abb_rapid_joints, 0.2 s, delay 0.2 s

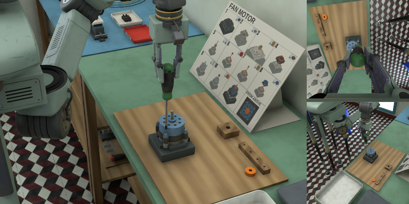R joints -61 113 50 115 49 111 26, 540 -32 292, 0 -1 -100, -99 11 0, 31. Torso joints 601. Base. Camera 122 -944 864, 32 77 -55, 92 -38 0
MoveAbsJ [-60.9,113.4,50.0,114.7,49.1,111.4,25.7], vmax, fine, tool0;
g_MoveTo 31.0;
Set_torso [601.0];
Set_base [0.0,0.0,0.0];

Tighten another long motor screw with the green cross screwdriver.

MoveAbsJ [-67.4,122.5,50.8,108.7,43.8,109.1,-0.8], vmax, fine, tool0;
g_MoveTo 22.0;
